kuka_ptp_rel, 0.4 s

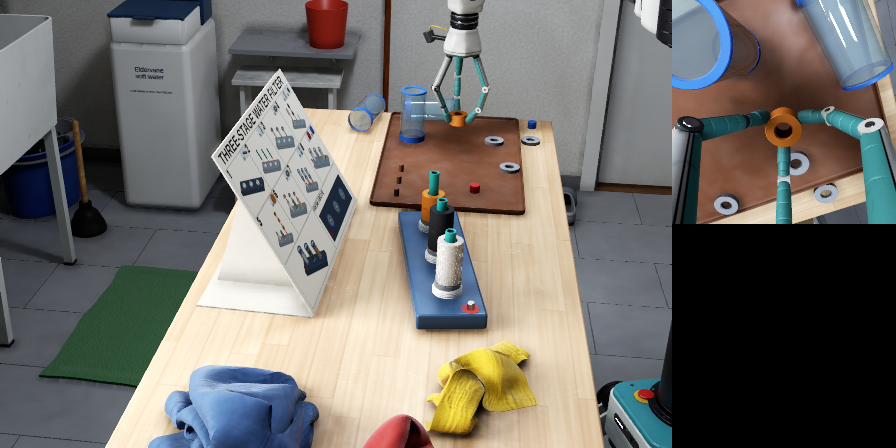R joints 93 95 -87 104 -90 91 -9, 394 -503 878, 0 0 -100, -95 -31 0, 35, tips 0 -24 199, 20 12 199, -21 12 199. Torso joints 280. Base. Camera 1021 1438 1642, -16 -88 -46, -98 18 0

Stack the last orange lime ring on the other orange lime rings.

PTP_REL {A1 1.63, A2 -8.41, A3 5.04, A4 2.61, A5 2.10, A6 6.43, A7 11.21}
GRIP(20.3)
